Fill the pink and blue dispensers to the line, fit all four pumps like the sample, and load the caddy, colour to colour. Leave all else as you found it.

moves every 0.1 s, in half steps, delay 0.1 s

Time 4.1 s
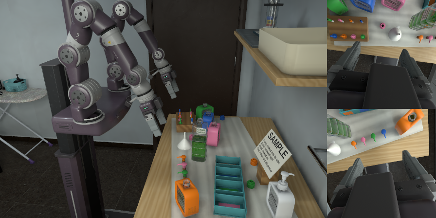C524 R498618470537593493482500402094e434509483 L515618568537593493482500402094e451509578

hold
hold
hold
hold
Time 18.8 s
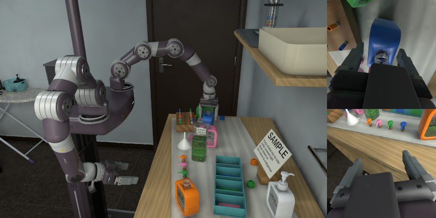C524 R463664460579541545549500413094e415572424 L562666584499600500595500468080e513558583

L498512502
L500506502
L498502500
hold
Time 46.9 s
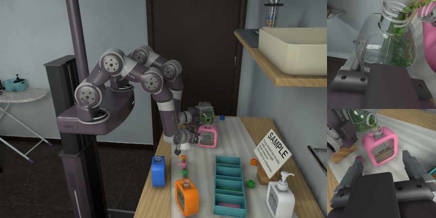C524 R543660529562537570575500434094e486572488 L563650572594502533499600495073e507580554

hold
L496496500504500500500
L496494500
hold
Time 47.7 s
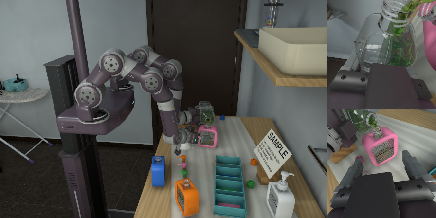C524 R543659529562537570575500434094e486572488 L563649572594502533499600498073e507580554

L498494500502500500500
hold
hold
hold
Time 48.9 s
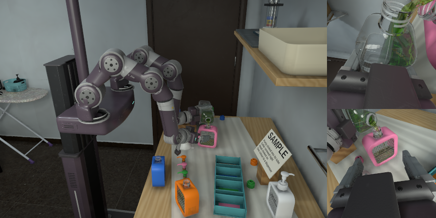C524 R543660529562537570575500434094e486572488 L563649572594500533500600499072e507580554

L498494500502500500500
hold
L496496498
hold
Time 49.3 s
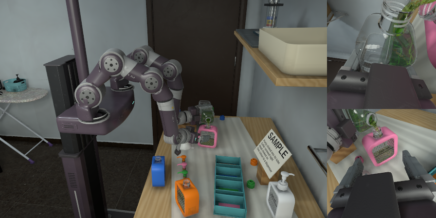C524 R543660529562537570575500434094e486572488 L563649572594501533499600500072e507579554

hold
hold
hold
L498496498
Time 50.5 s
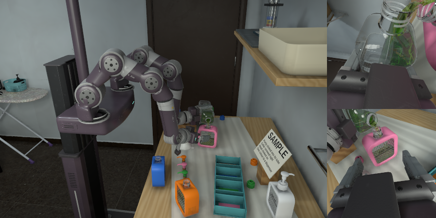C524 R543660529562537570575500434094e486572488 L563649572594501533499600500072e507579553

L498492502506500498500
hold
hold
L498496500502500500500
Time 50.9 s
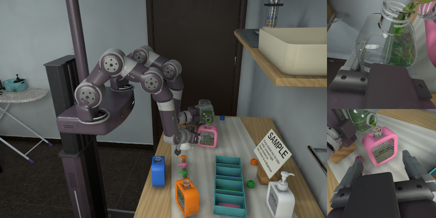C524 R543660529562537570575500434094e486572488 L563648572594499533500600503072e507580554

L498494500
hold
hold
L496496500502500500500
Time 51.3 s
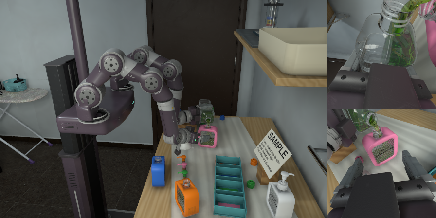C524 R543659529562537570575500434094e486572488 L563648572594499533500600503072e507579554

hold
hold
hold
L498496500502500500500
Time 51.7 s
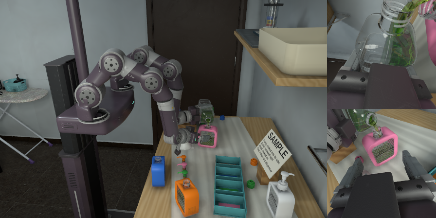C524 R543660529562537570575500434094e486572488 L563648572594499533500600504072e507579554

hold
hold
L498496498
hold
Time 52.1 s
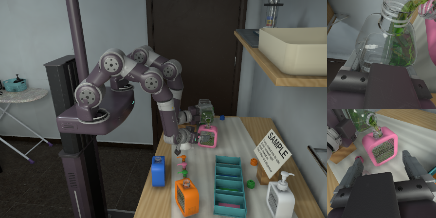C524 R543660529562537570575500434094e486572488 L563648572594499533500600504072e507579554

hold
hold
hold
hold
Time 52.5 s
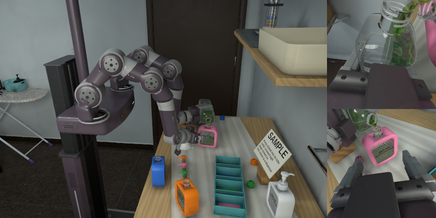C524 R543659529562537570575500434094e486572488 L563648572594499533500600504072e507579553

hold
L498496498
hold
hold
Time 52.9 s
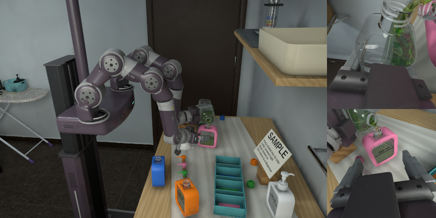C524 R543659529562537570575500434094e486572488 L563648572594499533500600504072e507579553

hold
L496496500
hold
hold
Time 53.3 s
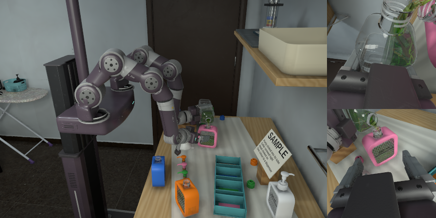C524 R543660529562537570575500434094e486572488 L563648572594499533500600504072e507579553

hold
hold
hold
L498496500502500500500
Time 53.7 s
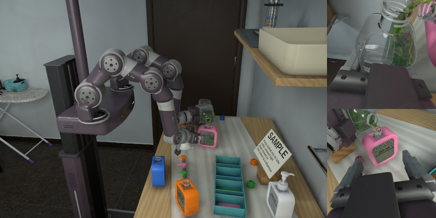C524 R543659529562537570575500434094e486572488 L563648572594499533500600504072e507579553

hold
L498496498
L496502494494500500500
L496508490488500500500
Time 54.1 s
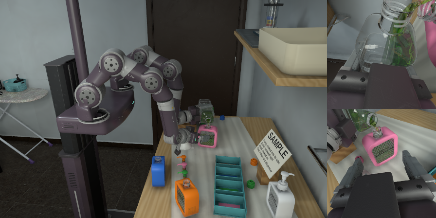C524 R543659529562537570575500434094e486572488 L563647572594499533499600505072e507579553

L498510492484500500500
L498510498482500500500
L498504500482500502500
L496498502486500502500
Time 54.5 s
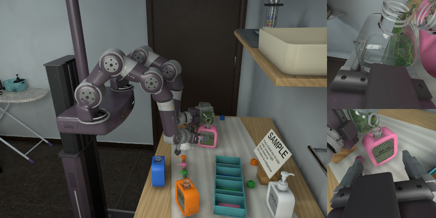C524 R543659529562537570575500434094e486572488 L563650570594503533499600494072e507579552

L498494500492500502500
hold
L498496500
hold
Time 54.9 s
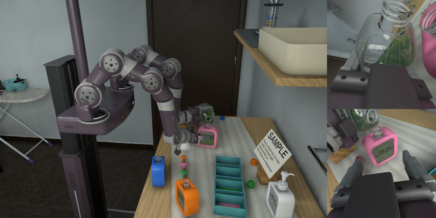C524 R543659529562537570575500434094e486572488 L563650570594507533498599486072e506577552

hold
hold
hold
hold
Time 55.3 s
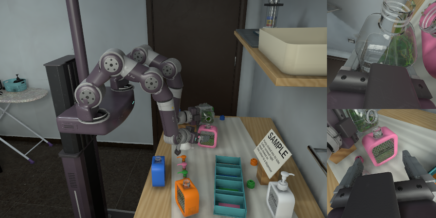C524 R543660529562537570575500434094e486572488 L563650571594507533498599486072e506577552

hold
hold
hold
hold
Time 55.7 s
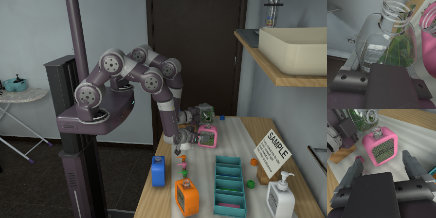C524 R543659529562537570575500434094e486572488 L563650571594507533498599486072e506577552

hold
hold
hold
hold
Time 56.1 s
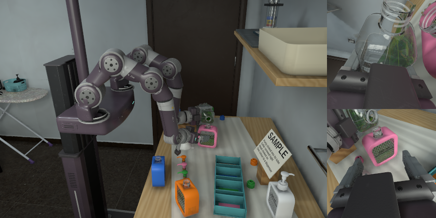C524 R543659529562537570575500434094e486572488 L563650571594507533498599486072e506577552

hold
hold
hold
hold
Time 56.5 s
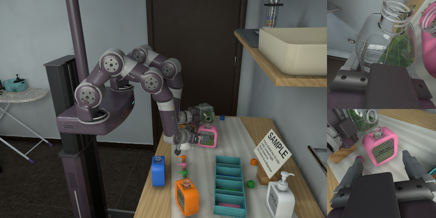C524 R543659529562537570575500434094e486572488 L563650571594507533498599486072e506577552

hold
hold
hold
hold
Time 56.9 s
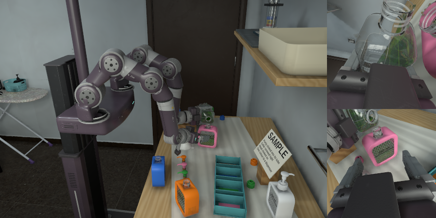C524 R543659529562537570575500434094e486572488 L563650571594507533498599486072e506577552

hold
hold
hold
L498498500508500498500
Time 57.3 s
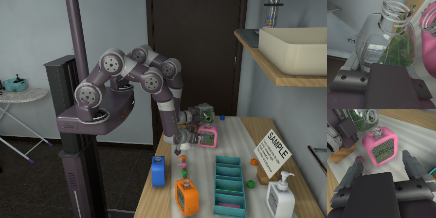C524 R543659529562537570575500434094e486572488 L563650571594507533498599486072e506577552

L498498500514500498500
L496496500514500498500
L498492498510500498500
L498492500508500498500
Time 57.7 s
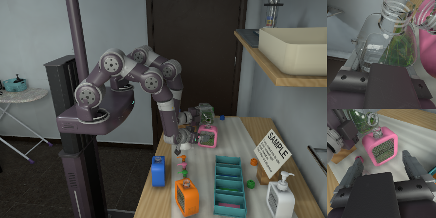C524 R543660529562537570575500434094e486572488 L563650571594504533499600493072e507579552

L498492500506500500500
L498492500506500500500
L498492500506500500500
L498492502506500498500
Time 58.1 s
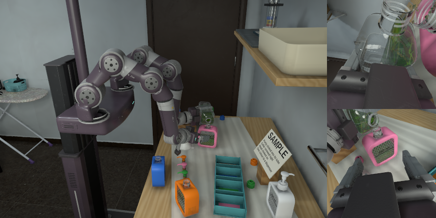C524 R543659529562537570575500434094e486572488 L563649571594502533499600498072e507579552

L498492502506500498500
L498492504506500500500
L498492504506500500500
L498492504
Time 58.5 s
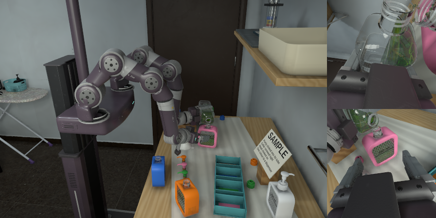C524 R543660529562537570575500434094e486572488 L563648571594500533499600502072e507579552

L498492502506500498500
L498492502
L498494502506500500500
L498494502
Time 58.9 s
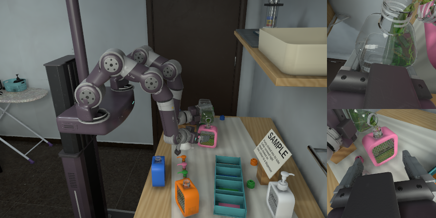C524 R543659529562537570575500434094e486572488 L563647572594498533500600505072e507579553

hold
hold
L496498498
L496502494494500500500
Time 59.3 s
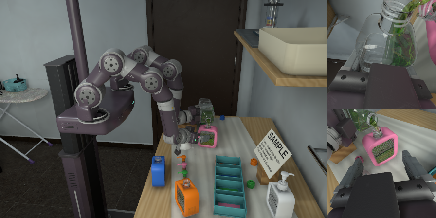C524 R543659529562537570575500434094e486572488 L563647572594498533500600506072e507579553

L496508490486500500500
L498512492482500500500
L498510496482500502500
L498504500484502502500
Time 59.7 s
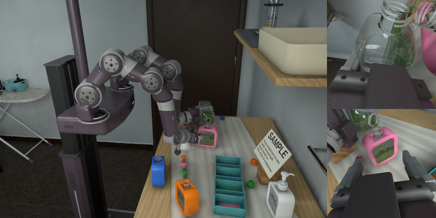C524 R543659529562537570575500434094e486572488 L563649571594501533500600498072e507579552

L496498502486502502500
L498496502492500500500
L498496500
hold
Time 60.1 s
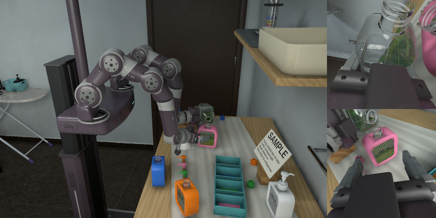C524 R543659529562537570575500434094e486572488 L563650571595506532498599488072e507578553

hold
hold
hold
hold
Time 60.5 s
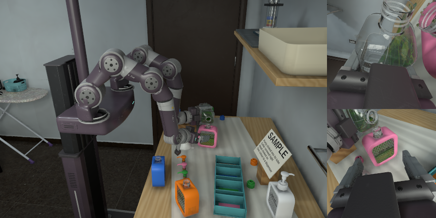C524 R543660529562537570575500434094e486572488 L563650571594506532498599488072e506578553

hold
hold
hold
hold
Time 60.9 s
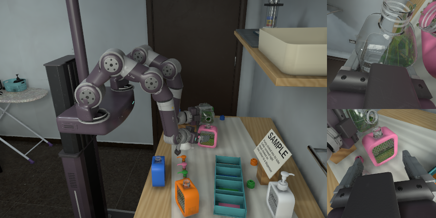C524 R543659529562537570575500434094e486572488 L563650571594506532498599488072e506578553

hold
hold
hold
hold
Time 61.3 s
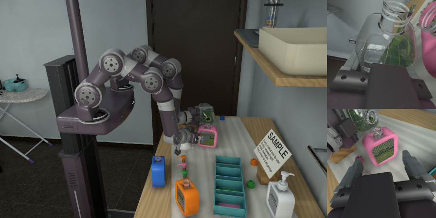C524 R543659529562537570575500434094e486572488 L563650571594506532498599488072e506578553

hold
hold
hold
hold
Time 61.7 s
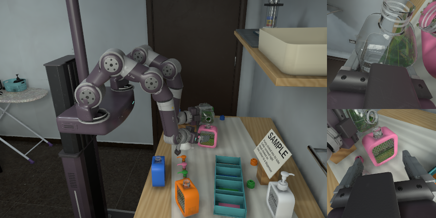C524 R543659529562537570575500434094e486572488 L563650571594506532498599488072e506578553

hold
hold
hold
hold
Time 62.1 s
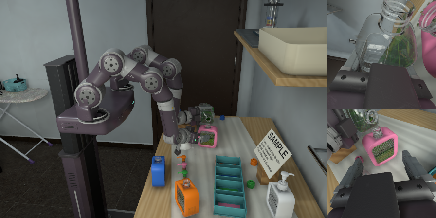C524 R543659529562537570575500434094e486572488 L563650571594506532498599488072e506578553

hold
hold
hold
hold
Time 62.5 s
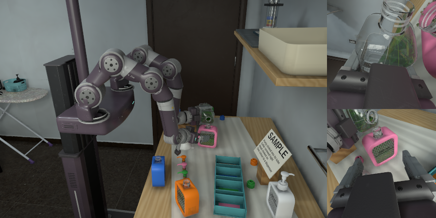C524 R543659529562537570575500434094e486572488 L563650571594506532498599488072e506578553

hold
R478484480494504506500 L498466500
R459472457488508512500 L496436496500504500500
R441460441484510520500 L489416474500514500500
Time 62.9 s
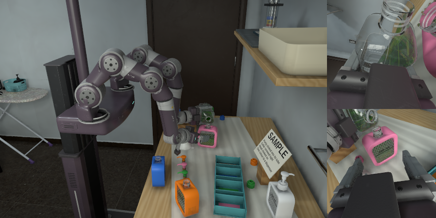C524 R542659528562539569574500433094e485570488 L563648571594506532498599488072e506576553

R435458435479512524500 L479418448500526500500
R433458433477514526500 L470434419500534500500
R433462433477516528500 L464454401500538500500
R436468431477516530500 L462472393500540500500
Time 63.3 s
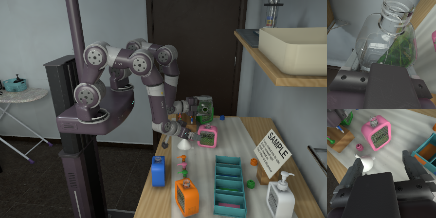C524 R529650515560556557568502427094e476551483 L559633561598507517495599487072e501560552

R435474433475514527500 L462482393500540500500
R433480433475516527500 L460488395500542500500
R431486432475516529500 L458492399500542500500
R430492430475516529500 L458496401500542500500
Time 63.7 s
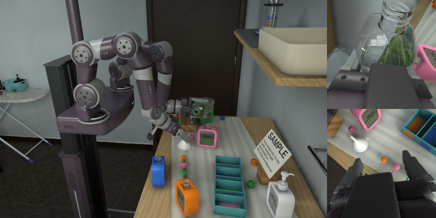C524 R516645501553575539558502419094e465535481 L551629539599508489490599488072e495555545

R428496426475516529500 L460498401500542500500
R428502426477516528500 L460502401500542500500
R426508424477514528500 L458504403498542502500
R428512428477514526500 L456506405498542502500
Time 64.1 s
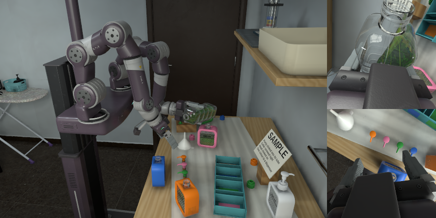C524 R502644486540589521548499413094e458526479 L543629519591509460487599491072e492555541

R431512434479512524500 L454508403500542500500
R441510445484510518500 L454510405500540500500
R451506455488508514500 L452514403500542500500
R471502473492504508500 L452518403500542500500
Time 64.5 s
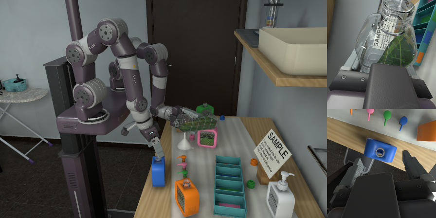C524 R488646472526596506542494409094e455524476 L534631499576509436482598494072e490557537

R488500490496502504500 L452524403500540500500
L454532409500538500500
L456540417500536500500
L461550435500530500500
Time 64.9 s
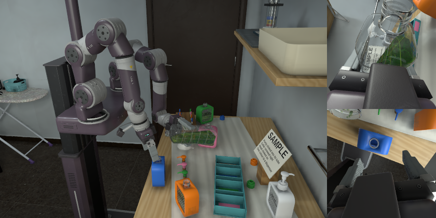C524 R484647469523597503540493409094e454524475 L524637479555509417480598498072e489563532

L471556453500526500500
L483558476500518500500
L490554492500510500500
L494532502
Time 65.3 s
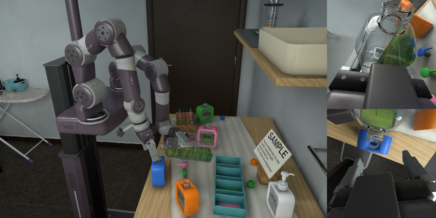C524 R484647468523597502540493409094e454524475 L518648468539509408479598501072e490575529

hold
L498498502
hold
hold
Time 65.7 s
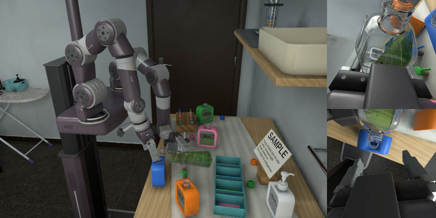C524 R484647469523597502540493409094e454524475 L518653468537510408479598502072e491579528

hold
R500498504 L500498504
hold
R500498504 L500496504498500496500
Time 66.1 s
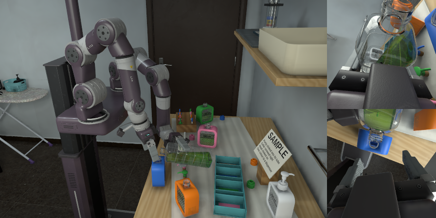C524 R485647469522597502540493409094e454524475 L518653468537510408479598502072e491579529

hold
L498498502500500498500
hold
R494504500506496496500 L498496502
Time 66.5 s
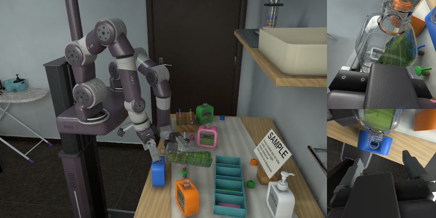C524 R485647469523597502540493409094e454524475 L518653469538509408480598501072e491579529

R486514494518486492500
R484524496530480485500
R486530508543480477500
R490528520545486469500
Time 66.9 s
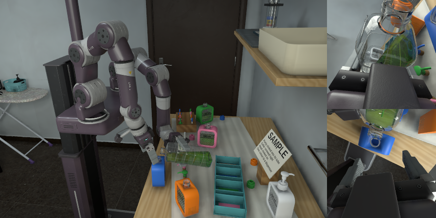C524 R483650468527595516547501412094e457527465 L518653469538509408480598501072e491579529

R491524524541498459500
R494518516531512451500
R494506498517524448500
R494498484507528452500
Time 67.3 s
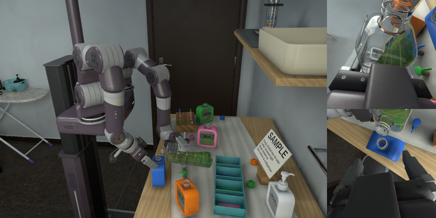C524 R482656471551575542552512416094e453543444 L518653468537509408480598501072e491579529

R495494476501528460500
R496494480499520472500
R498494492498510486500e474518497
Re494502506
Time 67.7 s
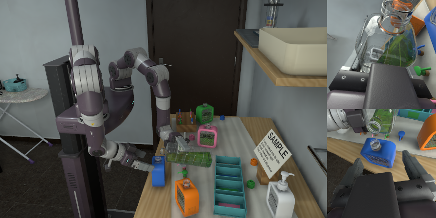C524 R480655467577555532538501408094e439556435 L518653468537509408480598501072e491579529

hold
hold
L490494504500500492500
L484492504500500486500
